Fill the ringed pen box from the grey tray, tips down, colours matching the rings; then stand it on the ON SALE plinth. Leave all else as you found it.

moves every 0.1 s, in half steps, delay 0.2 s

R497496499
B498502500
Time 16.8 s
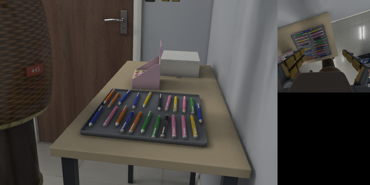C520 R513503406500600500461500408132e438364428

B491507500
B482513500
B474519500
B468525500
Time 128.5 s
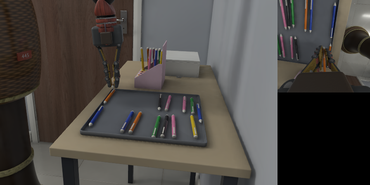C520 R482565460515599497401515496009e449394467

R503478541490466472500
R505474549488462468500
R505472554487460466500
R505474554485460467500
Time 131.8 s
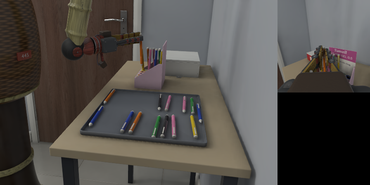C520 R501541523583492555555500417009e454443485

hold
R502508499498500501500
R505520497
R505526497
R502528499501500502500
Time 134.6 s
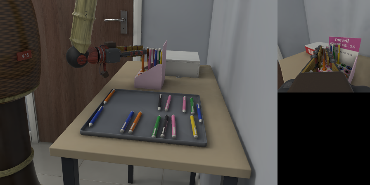C520 R504555524583502555555500417014e456450486

R479498464505512509500
R479500446509522522500
R481500438513528534500
R487500435513530543500
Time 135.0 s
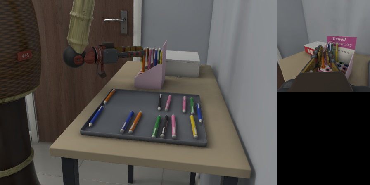C520 R502555519586505550550505413014e455447484

R493500434512532545500
R498500431513536543500
R500500430514538540500
R501502428514538540500
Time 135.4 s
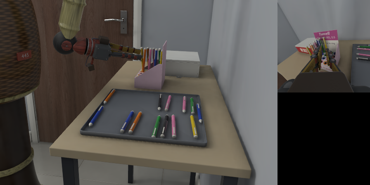C520 R500556505590528532525525407014e453432483

R503502424516540539500
R504502421517542536500
R504504421516542535500
R506504420517544534500
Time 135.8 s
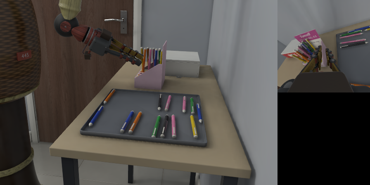C520 R501557490585551512490538408014e451417480

R508504419517544534500
R508504415519544533500
R509506412518544531500
R509506410518542531500
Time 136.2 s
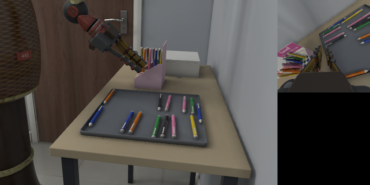C520 R502559473572570496454543423014e449405475

R511508409518542531503
R513508408520540530500
R513510408520540530500
R512510406517540529500
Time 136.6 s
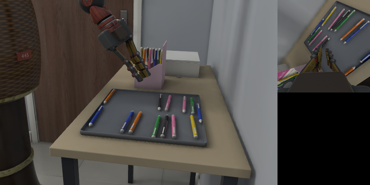C520 R505561454552585488424539448014e448400465

R510506423515534524500
R506502454509520513500
R501500477504510507500
R498498483503506505500
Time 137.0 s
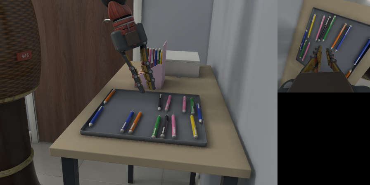C520 R508564437532594489408528474017e449401457

R500498482502506504500
R501500479502506504500
R503500480503508505500
R506498481505508504500
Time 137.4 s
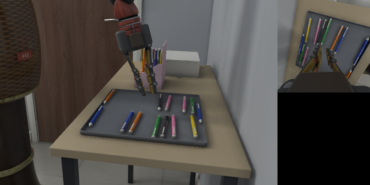C520 R508564433528595490406525479017e450402454

R500500482503506505500
R493502483502506504500
R493502483502508504500
R498498483503508505500
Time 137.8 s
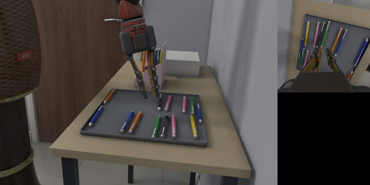C520 R510565430524597491404522485017e451403452

R504502464506516512500
R511512434511528521500
R515520411515534524500
R514522405514534522500
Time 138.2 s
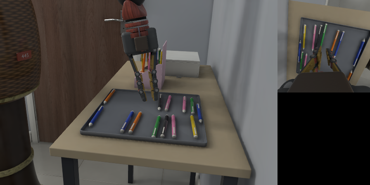C520 R510566424516598492401516495017e453408447

R509518421508526516500
R504510446504516507500
R500502473501508502500
R499498489
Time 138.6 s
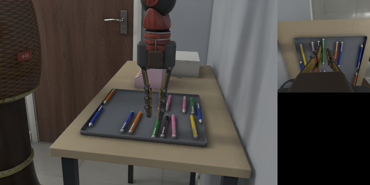C520 R513572405500600500402500517017e456419436

R499498498
hold
hold
hold
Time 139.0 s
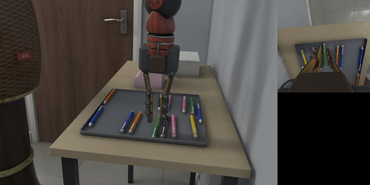C520 R513572403500600500402500520017e456420435

hold
hold
hold
hold
hold
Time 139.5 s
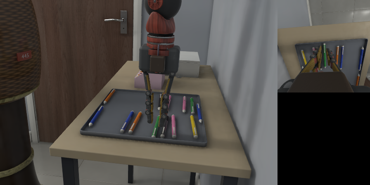C520 R513572403500600500402500520017e456420435

hold
R492516502
R488532502
R489538501
R497526499
R496516500
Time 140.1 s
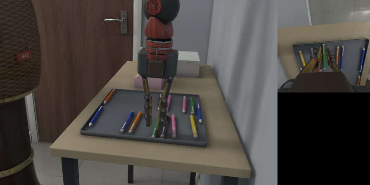C520 R512577403500600500402500520017e457424434

R496504500
R494498501
R492498502
hold
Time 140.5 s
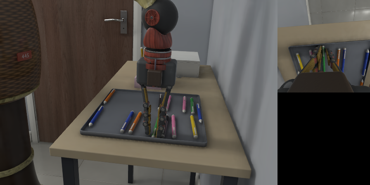C520 R512581403500600500402500520017e457426434

R500498500
R500500500
R500502500
R498502501
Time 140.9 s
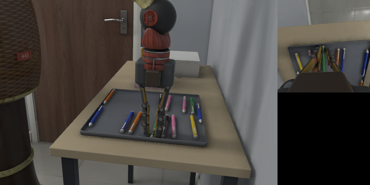C520 R512581403500600500402500520017e457427434

R498498501500498500483
hold
hold
hold
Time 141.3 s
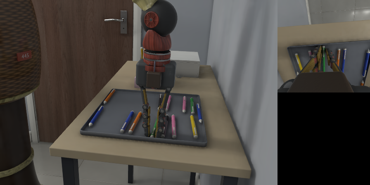C520 R512582403500600500402500519017e457427434

hold
hold
hold
hold
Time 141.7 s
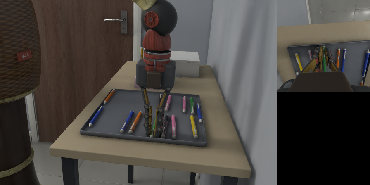C520 R512582403500600500402500519009e457427434

R497490499
R498474501
R498458501
R498446501
R496454500
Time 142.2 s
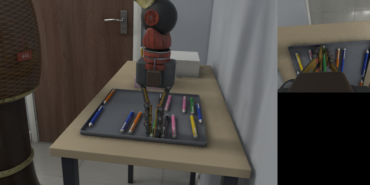C520 R512579403500600500402500519009e456423435

R497474499
hold
hold
hold
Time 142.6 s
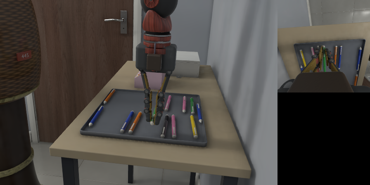C520 R511572403500600500402500519009e455419435

R498496501
hold
hold
hold
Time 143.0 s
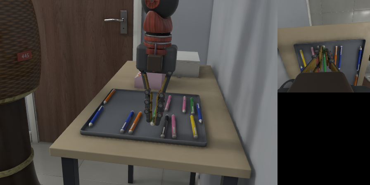C520 R512572403500600500402500519009e455419435

Re486528512
hold
Re479534516
Re479534516
hold
Re477536516
Re477536516
Re477536516
R497492506
R496484518499498498500
R495474539497490495500
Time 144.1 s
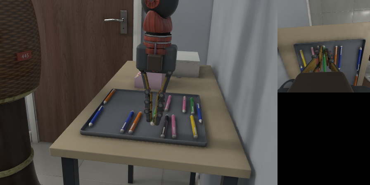C520 R512571404500600500402500519009e455419435

R492462563492480488500
R490454580488474481500
R490454584487468475500
R489458582485464472500
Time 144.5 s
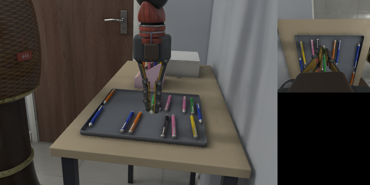C520 R511565415509599495401509506009e452407444

R490462580483462471500
R490468577482464473500
R490472573483466475500
R491474570484472477500
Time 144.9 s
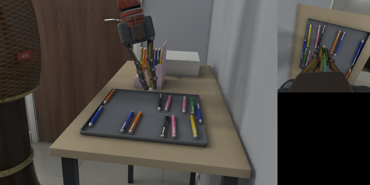C520 R509557433532594488407529477009e445396456

R494480553489478483500
R497488538494484488500
R499490528497486490500
R496490522495488491500
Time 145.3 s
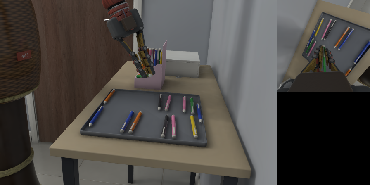C520 R508553445546588486417537459009e443393464

R497488520494490492500
R493490522494490492500
R492488529492486488500
R494482550487478480500
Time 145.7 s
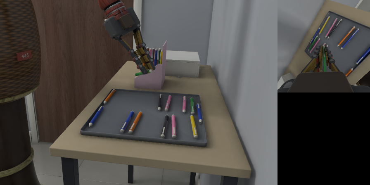C520 R507551449552584486423540450009e442393466

R494478571482470473500
R490478582478464471500
R492478581479462468500
R495482577481462467500
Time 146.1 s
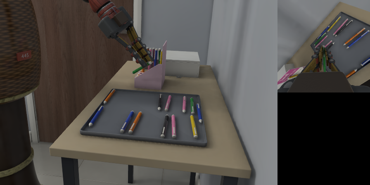C520 R506548463568572488442543431009e441395474

R497484576480462465500
R497484573480462465500
R497486573479462464500
R497486573480464461500
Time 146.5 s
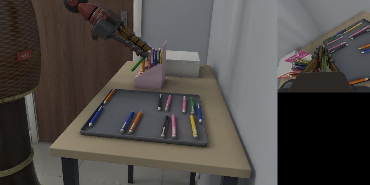C520 R506544479585553499473541413009e443404480

R498488571480466461500
R502490569481468458500
R505492565481470456500
R504494561481472456500
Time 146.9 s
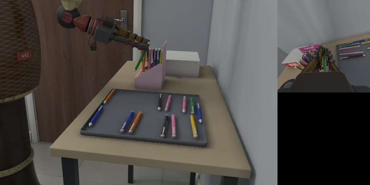C520 R506542495595529515506529405009e447419485

R508496559481474456500
R512498557481476456500
R517500554482478462500
R520500544486484478500
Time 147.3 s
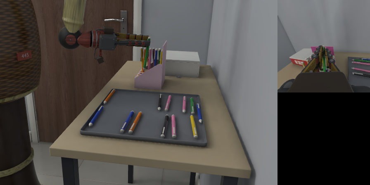C520 R509542508595501530530510405009e450437487

R519500528493492490500
R512500514496496497500
hold
hold
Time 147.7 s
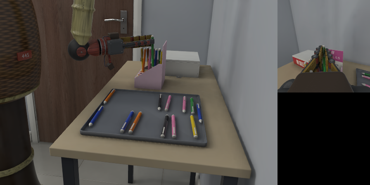C520 R513543515592493538538500407009e451443489

R499496498
hold
hold
hold
hold
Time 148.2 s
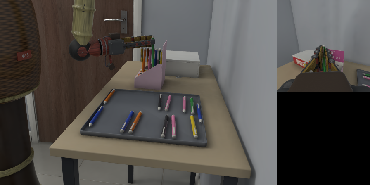C520 R513543515592493538538500408009e451443489

hold
R498496496
Re432500495
Re434500498
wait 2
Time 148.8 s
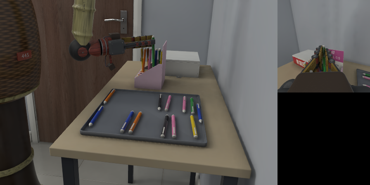C520 R513543515592493538538500408009e451443489

R499506498503500501500
R501516497505500502500
R501524497505500502500
R500526500
R501532502499500503500
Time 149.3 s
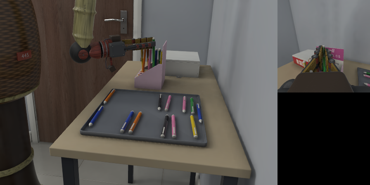C520 R514546515592493538538503408009e452447488

R499536503497500504500
R502534504493500508500
R507526505491500514500
R505512504
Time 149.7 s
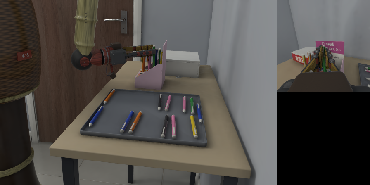C520 R515554515592496538538502408009e453453489

hold
hold
hold
hold
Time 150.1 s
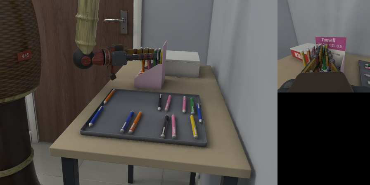C520 R516556516592501538538501408009e453451490

R497496499500500500510
R497496499500500500505
hold
hold
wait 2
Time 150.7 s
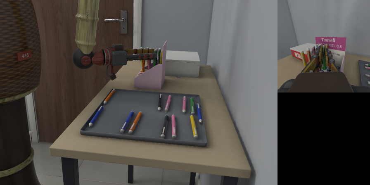C520 R516556516592501538538501408010e453451490

R492496493
R479496486501502502500
R467494475507508510500
R457494461516514521500
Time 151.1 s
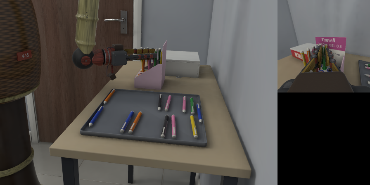C520 R515556515593501538538502407014e453451489

R456496455520520535500
R461496455519522542500
R465496455519524544500
R468498451519526546500
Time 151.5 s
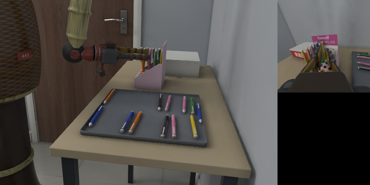C520 R506556507595516528526518405014e451439488

R468500447520530544500
R467500445519532542500
R467502445521534541500
R469500444520536539500
